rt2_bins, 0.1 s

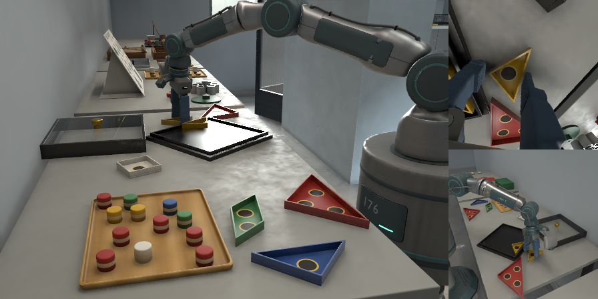R 431 -694 25, 1 -20 -98, 4 -98 20, 66. Base. Camera 854 653 394, -38 -86 -33, -91 41 0

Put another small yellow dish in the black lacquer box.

0 128 128 127 128 128 128 67 128 128 128
